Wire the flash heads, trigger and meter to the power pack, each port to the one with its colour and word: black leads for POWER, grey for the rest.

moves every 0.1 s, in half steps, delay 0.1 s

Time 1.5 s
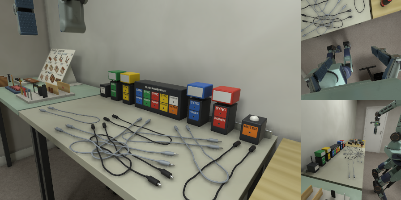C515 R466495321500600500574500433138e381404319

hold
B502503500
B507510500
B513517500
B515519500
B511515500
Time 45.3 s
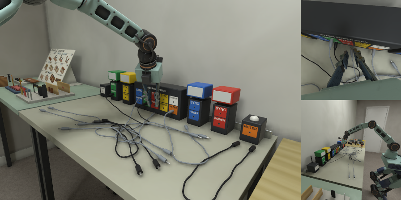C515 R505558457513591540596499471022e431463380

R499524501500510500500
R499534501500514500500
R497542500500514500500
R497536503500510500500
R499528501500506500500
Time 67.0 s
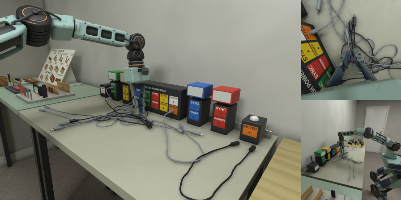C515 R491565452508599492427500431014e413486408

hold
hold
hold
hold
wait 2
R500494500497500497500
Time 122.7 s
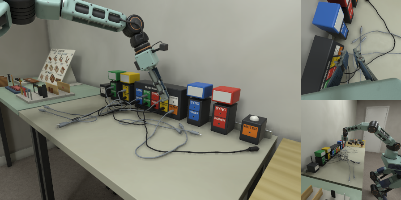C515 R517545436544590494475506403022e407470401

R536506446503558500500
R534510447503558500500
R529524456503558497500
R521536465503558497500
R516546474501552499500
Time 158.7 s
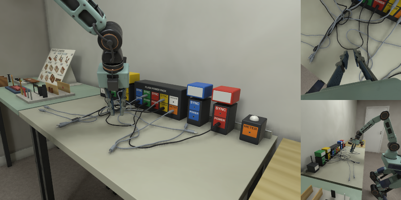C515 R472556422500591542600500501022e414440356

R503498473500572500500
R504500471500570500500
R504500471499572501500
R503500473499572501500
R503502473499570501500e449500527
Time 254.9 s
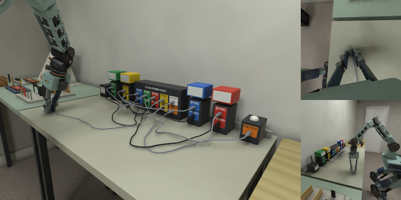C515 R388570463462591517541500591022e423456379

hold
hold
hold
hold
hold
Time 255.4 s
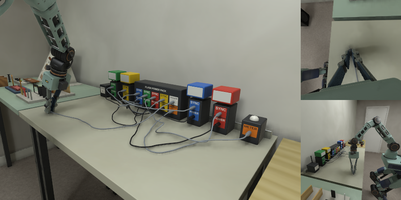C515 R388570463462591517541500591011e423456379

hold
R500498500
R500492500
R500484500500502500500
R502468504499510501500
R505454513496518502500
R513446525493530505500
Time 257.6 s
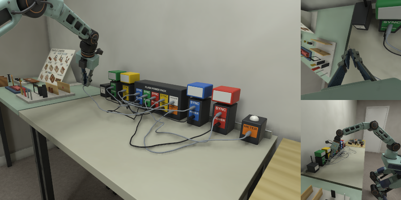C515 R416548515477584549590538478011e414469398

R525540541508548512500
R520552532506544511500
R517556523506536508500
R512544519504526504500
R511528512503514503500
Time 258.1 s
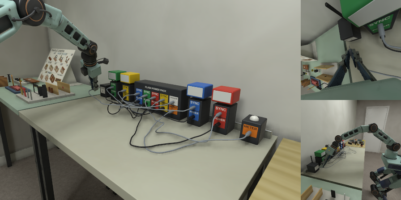C515 R423558526492579560569548446011e409474403

R509512508
R506504503
hold
hold
hold
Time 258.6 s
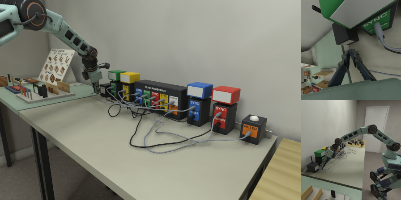C515 R424562528494579562565550443011e409477405

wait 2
R503502506501502499500
R509502511
R511502512
R511500512501500499500
R509500511
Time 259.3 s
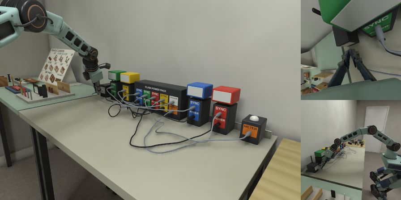C515 R426563530495578562565550442011e409478406

R509500511
R512500511
R515498513
R516496512
R519496515
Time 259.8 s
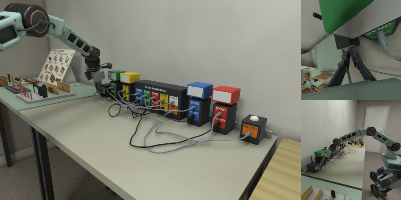C515 R427563532495579562565549442011e409482408

R523496516
R526496519
hold
R518500513
R512500511
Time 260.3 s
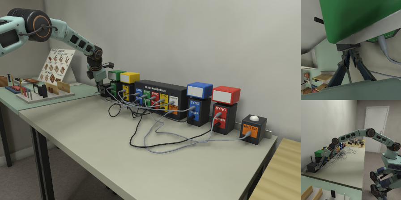C515 R429562533494579561565549443011e410485409

R506500505
R501502501
R499502499
R499502499
hold
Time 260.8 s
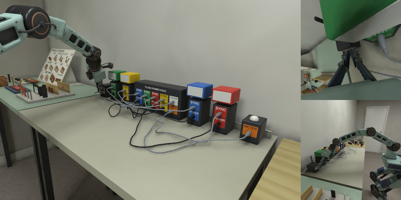C515 R429562533496578563565550443011e410482408

hold
R499502499500500500529
hold
hold
hold
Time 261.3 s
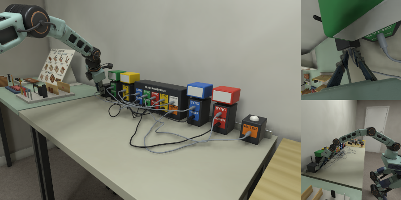C515 R428563532496578563565550443027e410482408

hold
hold
R500496497
R498492493
R498482487499500499500
R498468479497500497500
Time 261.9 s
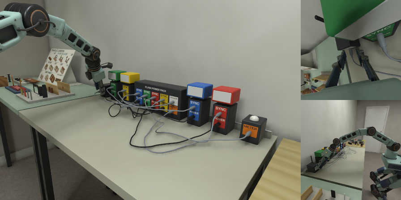C515 R428562532496578563565550443040e409481407

R491450471494500495500
R484438464491500489500
R478432456485500484500
R473432446482500481500
R467438438481500480500
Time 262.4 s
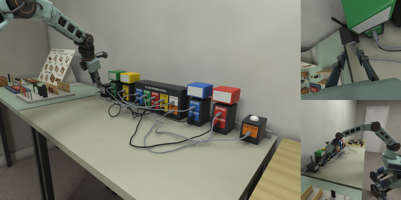C515 R425548523502582557569540440040e402468401

R461446427479500478500
R459452420476500479500
R461456418478500480500
R462458423479502478500
R465462431482502481500
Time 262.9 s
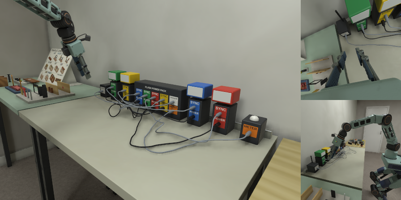C515 R415534504518589542574516435040e386453390

R473472449485500487500
R483484465488500492500
R489492479491500495500
hold
hold
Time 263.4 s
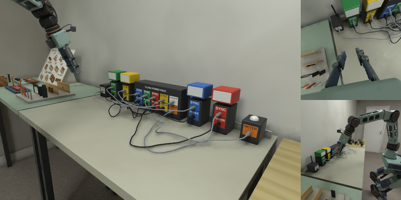C515 R409527492528590532575500434040e378448383

hold
hold
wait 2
R497500500
hold
hold
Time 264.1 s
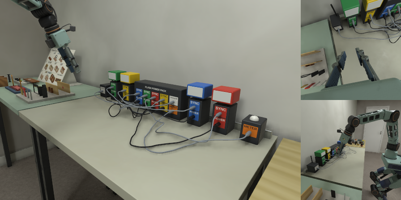C515 R408527492528591531575499434040e378448384

hold
R510502495500500500482
R524502489
R546504479
R562504470
R579508461499500501500
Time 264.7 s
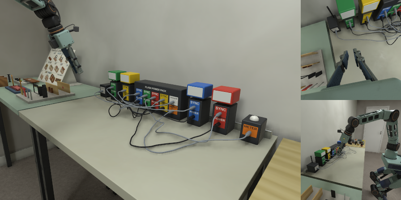C515 R415528488529591531575499434022e380447382

R591508456
R595508454497500503500
R593506454
R593508454
R593508454497500500500
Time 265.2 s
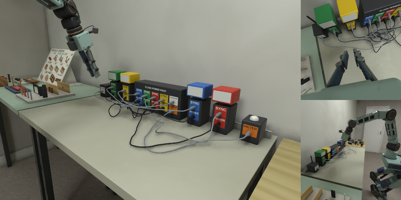C515 R439530476527592530575500434022e389443376

R595508454
R593508454499502501500
R593508454499502501500
R595508454497500500500
R595510454497500500500
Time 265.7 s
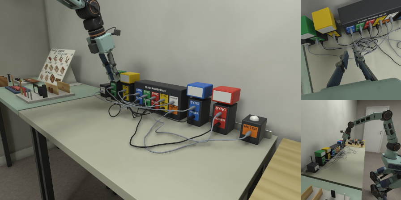C515 R465532463526592529575500434022e399443373

R593508454499500501500
R591508456499500501500
R589512459
R581516468499500501500
R572522477
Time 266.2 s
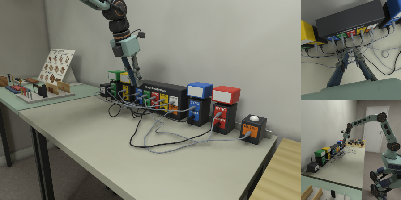C515 R489535452524593527575500434022e411446372

R563528490
R555530496499500499500
R545530501
R538526500
R527518500500502500500
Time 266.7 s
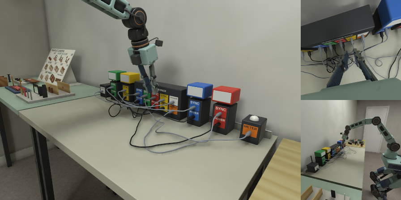C515 R504542449523594526575499434022e422453376

R517510499
R507504501500500500500
hold
hold
hold
R501508501
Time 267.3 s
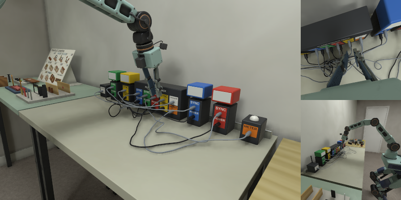C515 R507544449523594526575500433022e426456377

R504516504
R507528507
R509532508
R506528508
R503520506
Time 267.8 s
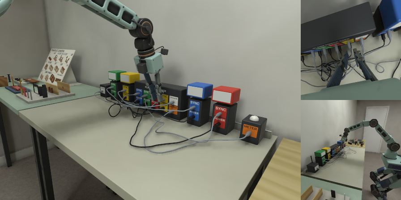C515 R509550451523594525575500433022e428459379

R500510503
R500504500
hold
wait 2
R503500503500500500487
R506500505
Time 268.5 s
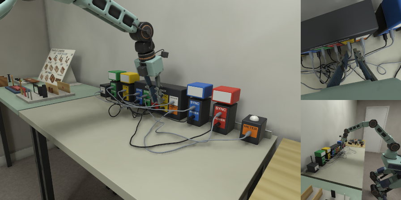C515 R509552451523594526575500433022e428460380

R506500508
R508498510
R511496512
R514496518
R518496522
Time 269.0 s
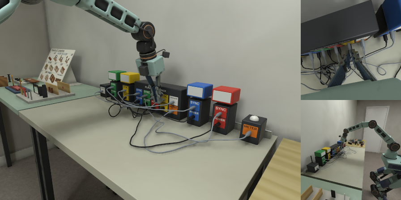C515 R510552452522594524575500433008e430462381

R521496524
R523496526
R523496529
R524496530
R524496527
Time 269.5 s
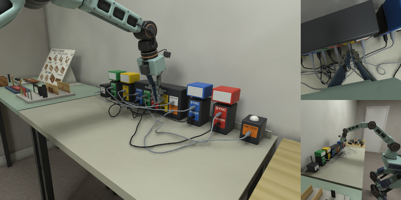C515 R510552452520595522575500433008e431465382

R515498519
R509502511
R503502503
R497502497
R497500497
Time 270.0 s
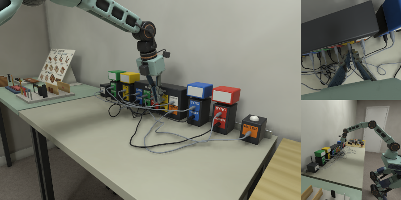C515 R510552452522594524575500433009e430463381

hold
hold
R499500499
hold
hold
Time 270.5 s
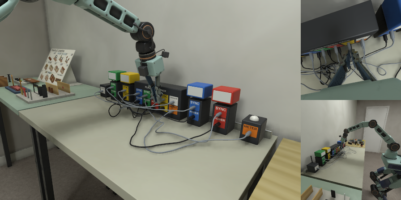C515 R510552452523594526575500433008e429461380

R500500500500500500514
hold
hold
hold
hold
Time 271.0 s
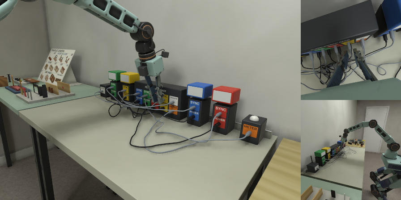C515 R510552452523594526575500434022e429461380

hold
R499490499
R497480497499500501500
R490468499
R483464506497500503500
R473472521494500503500
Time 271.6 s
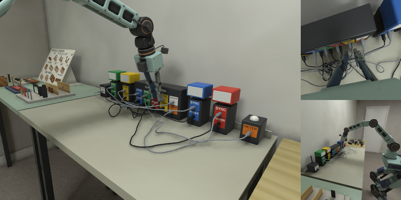C515 R508547451523594525575500433022e428459379

R463488534494500503500
R462506539
R472514531497500503500
R485530519
R495540509
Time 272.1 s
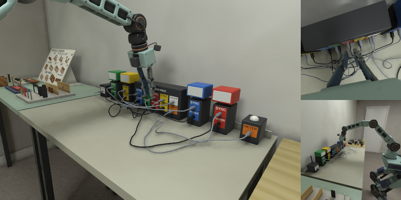C515 R500547459520596521575499433022e425461384

R500544503
R501544501
R500536500
R500522500
R500510500
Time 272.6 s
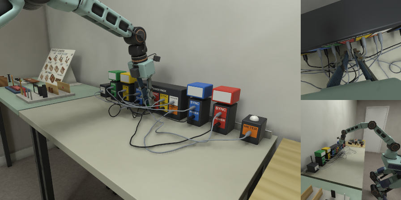C515 R500557460520596521575499434022e426464386

hold
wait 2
R500508500
R499516499
R499520499
R500516500
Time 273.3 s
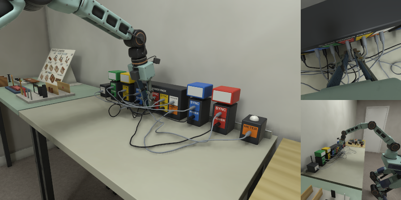C515 R500560460520596521575500434022e427465387

R500510500
hold
hold
hold
R501500501500500500487
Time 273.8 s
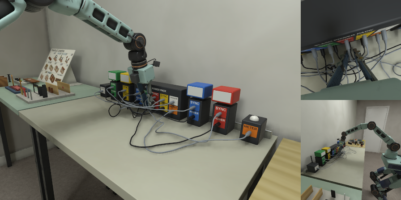C515 R500562460520596522575500434022e427466387

R504498504
R506498508
R509498511
R512498514
R516498518
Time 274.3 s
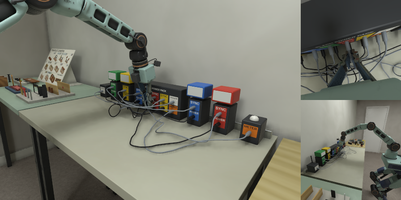C515 R500562461519596521575500434007e428467388

R521496522
R521496524
R524496527
R525496528
hold
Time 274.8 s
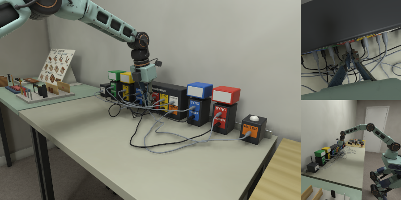C515 R501562461516597518575500434007e429471389

R524498527
R518500519
R510502509
R503502503
R497502497
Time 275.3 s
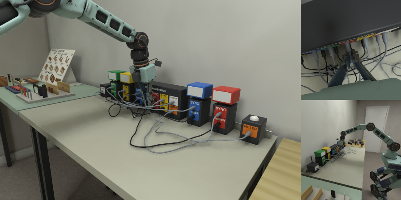C515 R501562461518596520575500434007e429469389

R498502496
hold
R500500500
hold
R500500500500500500515
R500500500
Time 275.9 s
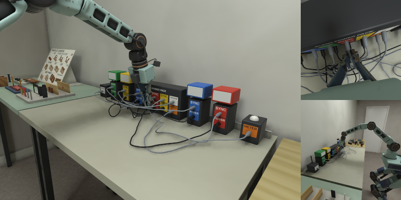C515 R500562460520596522575500434007e427466387

hold
hold
hold
hold
R500494500
R500486500
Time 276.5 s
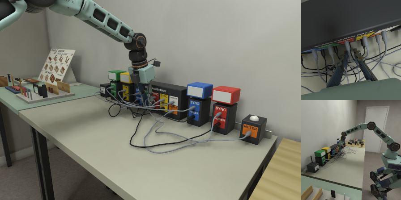C515 R500562460520596521575500434022e427466387

R500472500
R499462499
R497450497
R496442496501500499500
R493434493
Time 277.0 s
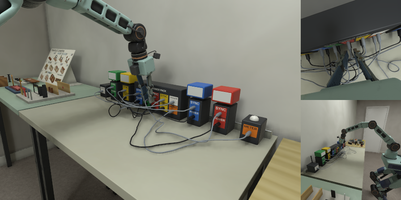C515 R500552460520596522575500434022e426464385

R488434486503500497500
R479432476504500496500
R467430462504500496500
R458436451504500496500
R452448443507500495500
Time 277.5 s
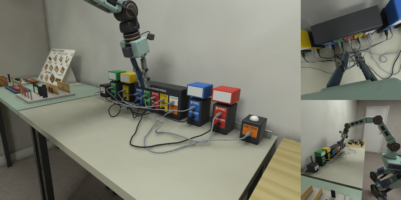C515 R494534454523594525575499434022e418452377

R446456438507500495500
R445464439504500496500
R449474443503500497500
R455480451503500497500
R468486463
